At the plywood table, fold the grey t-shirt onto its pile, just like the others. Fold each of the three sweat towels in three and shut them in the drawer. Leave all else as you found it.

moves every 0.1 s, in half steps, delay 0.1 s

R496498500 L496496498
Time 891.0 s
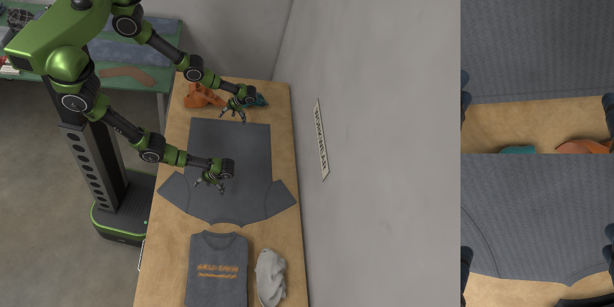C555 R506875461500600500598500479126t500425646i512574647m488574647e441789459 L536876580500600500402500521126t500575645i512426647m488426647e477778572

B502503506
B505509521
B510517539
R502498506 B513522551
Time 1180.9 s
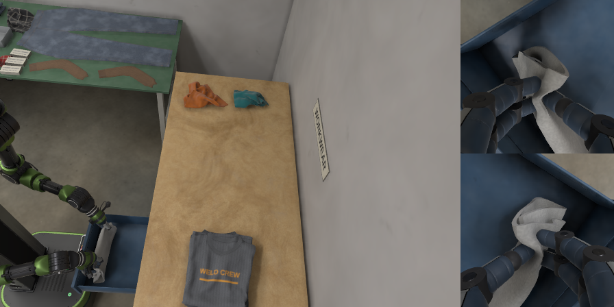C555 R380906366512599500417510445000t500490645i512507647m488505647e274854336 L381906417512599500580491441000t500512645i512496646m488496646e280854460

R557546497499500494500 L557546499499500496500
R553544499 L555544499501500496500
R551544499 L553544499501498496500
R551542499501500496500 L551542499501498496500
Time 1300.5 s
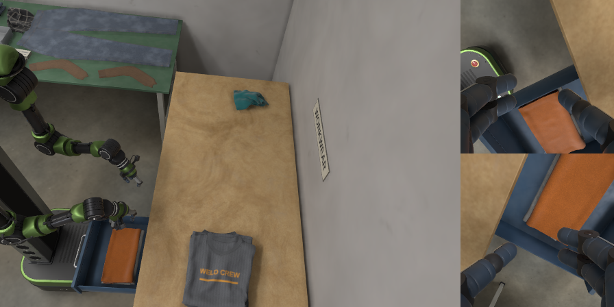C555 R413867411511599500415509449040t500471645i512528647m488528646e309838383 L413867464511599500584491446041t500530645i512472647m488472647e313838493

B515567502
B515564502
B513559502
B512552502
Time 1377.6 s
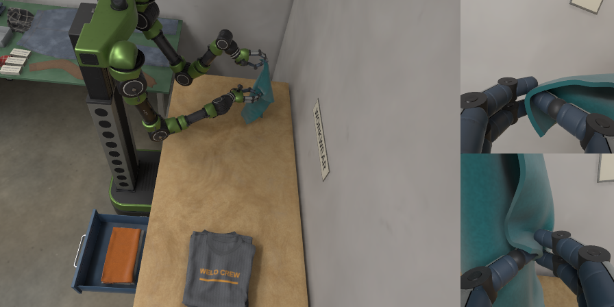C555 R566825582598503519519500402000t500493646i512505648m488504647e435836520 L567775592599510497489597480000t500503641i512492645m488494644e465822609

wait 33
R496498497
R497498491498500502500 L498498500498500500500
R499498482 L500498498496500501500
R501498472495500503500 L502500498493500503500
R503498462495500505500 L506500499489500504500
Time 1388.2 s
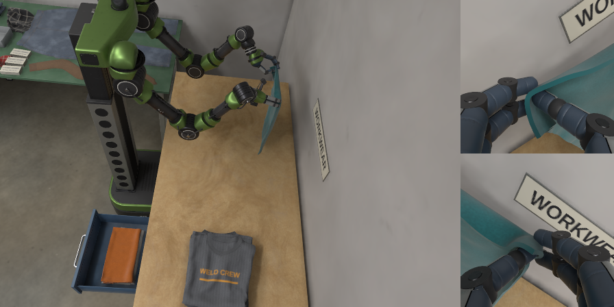C555 R580784531591539511533446423000t500494645i512505648m488504647e476816511 L582782587591539484463555425000t500503641i512492645m488494644e478813615

hold
hold
R498502500 L496502499
R498506500 L496508499500500502500
R496514501500500502500 L496518501
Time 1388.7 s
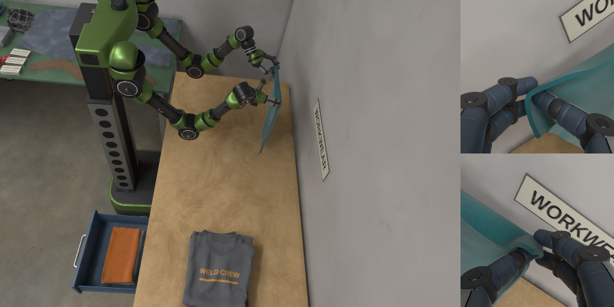C555 R580784531591539511533446423000t500494645i512505648m488504647e476816511 L582782587590539484463555425000t500503641i512492645m488494644e478813615

R496522501 L496528501499500504500
R494534501499500504500 L496542501
R492544501499500506500 L492554501501500504500
R490554500499498506500 L489566502501500506500
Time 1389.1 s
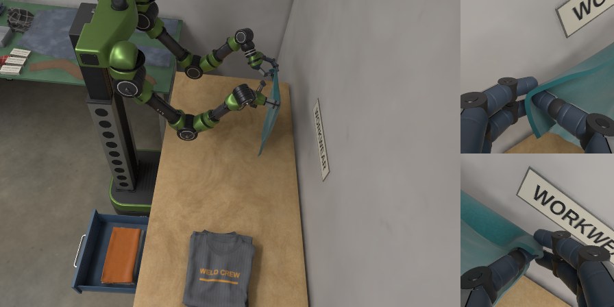C555 R579788531591541511533446423000t500494645i512505648m488504647e475817511 L581787587590541483462554425000t500503641i512492645m488494644e477814615

R486562502501498508500 L486570502501502508500
R480566500501498508500 L480574500501502508500
R471568501501500508500 L471572501501502508500
R461570501501500508500 L461572501501500508500
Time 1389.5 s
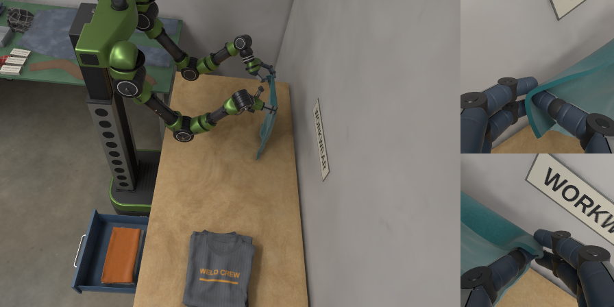C555 R577798531589545512536448423000t500494645i512505648m488504647e470821511 L579799587588545483459553426000t500503641i512492645m488494644e472818616

R453570502501500508500 L453568502501500508500
R447566503501500508500 L447566503500500510500
R443564502498500510500 L443564502500500510500
R443562502498498510500 L443564502500500510500
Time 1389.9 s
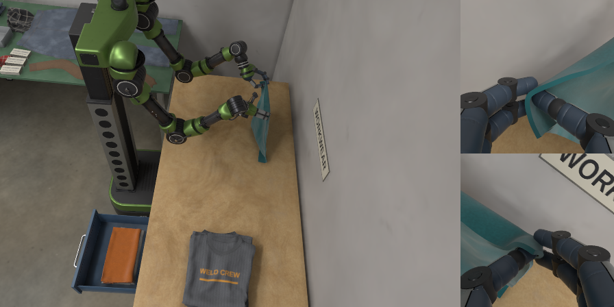C555 R570810531587549512539450423000t500494645i512505648m488504647e462826511 L572810587586549483456551426000t500503641i512492645m488494644e464824617

R443562502500498510500 L443562502500500510500
R442562504500498510500 L442562504500502510500
R440560504500500510500 L440560504500502510500
R440560504500500510500 L440560504501502508500
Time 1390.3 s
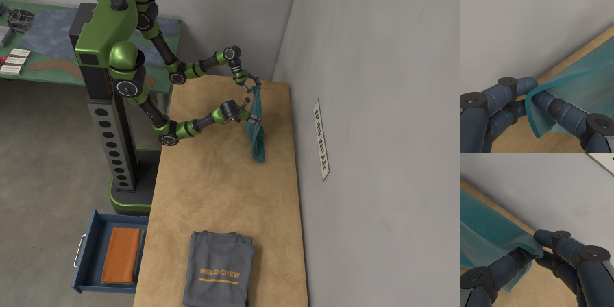C555 R561820532584553512542452423000t500494645i512505648m488504647e452831511 L563820587583554483453548426000t500503641i512492645m488494644e455829618

R438558503501500508500 L439558501501500508500
R439558501501498508500 L439556501501500508500
R437556501500498510500 L437556501500500510500
R437556501500498510500 L437556503500500510500
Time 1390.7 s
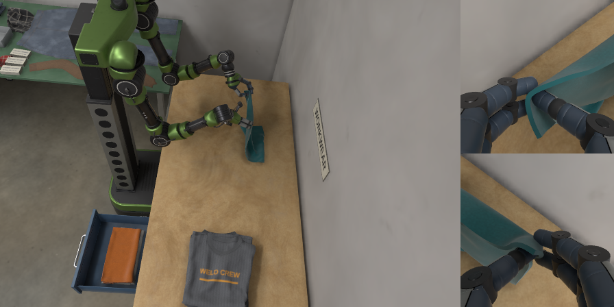C555 R552830532581557513545454423000t500494645i512505648m488504647e442835512 L553830587580557483451546426000t500503641i512492645m488494644e445833619

R435556503498500510500 L435556503500500510500
R435554503498500510500 L434554505500500510500
R432554504500500510500 L432554504500502510500
R433552502500500510500 L432552504500502510500
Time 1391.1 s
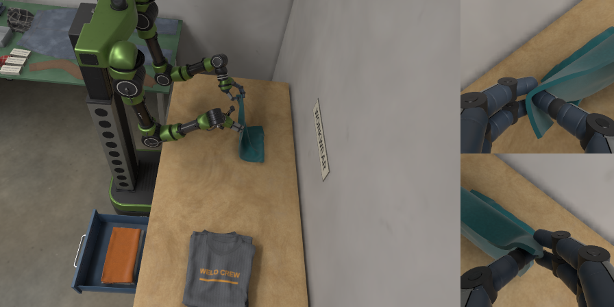C555 R541839532578562513547456424000t500494645i512505648m488504647e431837512 L543839588577562483448544427000t500503641i512492645m488494644e434836620

R433552502500498510500 L433552502500502510500
R433552502500498510500 L433552502500500510500
R433550502500498510500 L433552502500500510500
R432550504500500510500 L433550502500500510500
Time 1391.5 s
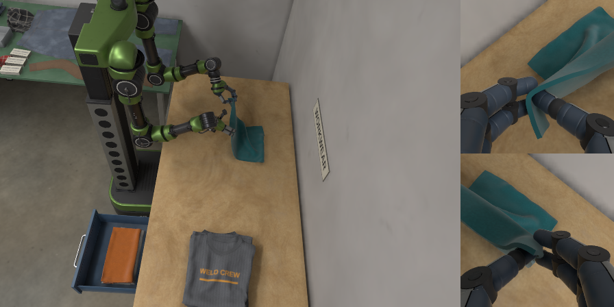C555 R531848533574566513550459424000t500494645i512505648m488504647e420838512 L532848588573566482445541427000t500503641i512492645m488494644e424838621

R432550504500500510500 L433548502500502510500
R430548504500500510500 L431548502500502510500
R431548502500498510500 L431548502502502511500
R431548502500498510500 L431548502502500511500
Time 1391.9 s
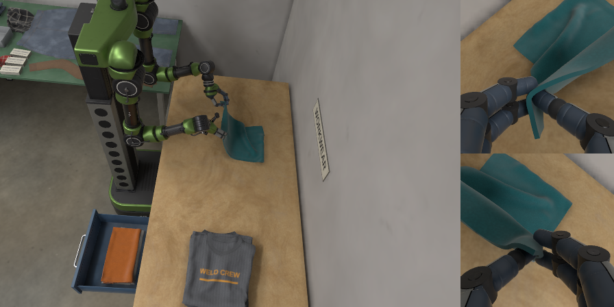C555 R520856533570570513553462424000t500494645i512505648m488504647e409838512 L522856589569570482442538428000t500503641i512492645m488494644e414838622

R431548502500498510500 L431546502500500510500
R429546502500500510500 L428546504500500510500
R428546504500500510500 L428546504500502510500
R428544504500500510500 L428546504500502510500
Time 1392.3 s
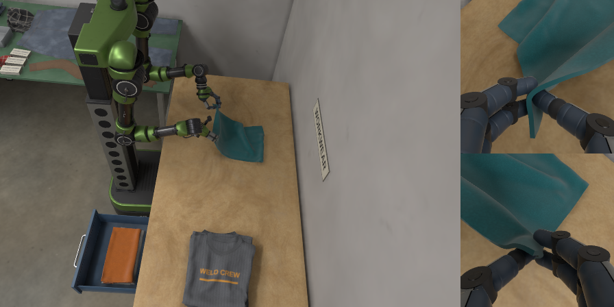C555 R509864533566574514555465424000t500494646i512505648m488504647e399837512 L510864589565574482440535428000t500503641i512492645m488494644e403838624

R428544504500498510500 L428544504500502510500
R429542502500498510500 L428544504500500510500
R429542502500498510500 L431540502500500510500
R435538503500500510500 L435538503500500510500
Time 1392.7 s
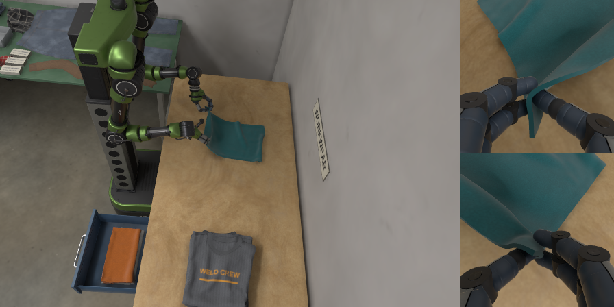C555 R497872534562577515558469424000t500494645i512505648m488504647e389834511 L499872589560578482438532428000t500503641i512492645m488494644e393836625

R441534502498500510500 L441532502500500510500
R453526502499500508500 L451526502501500508500
R461520501499500506500 L461520501
R471514501 L473516501501502504500
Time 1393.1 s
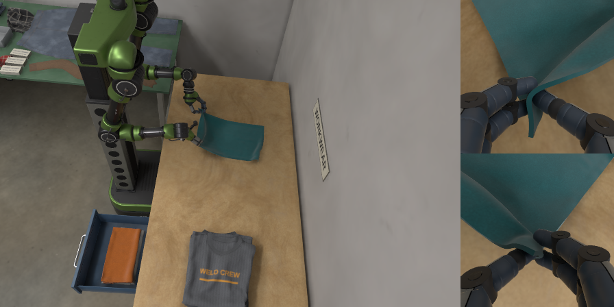C555 R488877534558580514559471425000t500494645i512505648m488504647e381832511 L490877590556581482436529428000t500503641i512492645m488494644e385834627

R482510501501500504500 L482510501
R490506500 L490506500
hold
R498500500500500500500
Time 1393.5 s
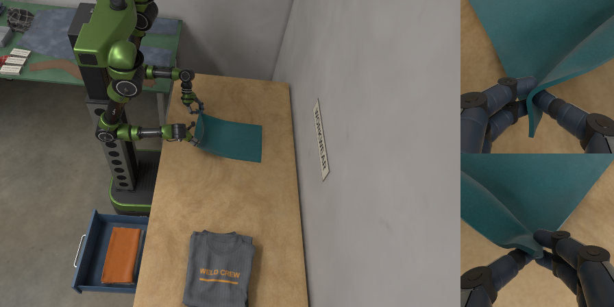C555 R485879534556581515560473425000t500494645i512505648m488504647e378831511 L487879590555581482435528429000t500503641i512492645m488494644e383833628

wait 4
R500500500
R500502498 L502500498
hold
hold
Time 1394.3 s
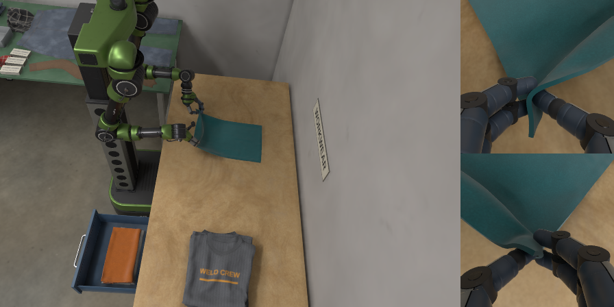C555 R485879534556581515560472425000t500494645i512505648m488504647e378831511 L487879590555581482435528429000t500503641i512492645m488494644e383833628

L500500500
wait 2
R502498500 L502498500
R506496499 L506496499
R513490498500502502500 L516492499498500502500
R521488498502504502500 L525488496497500504500
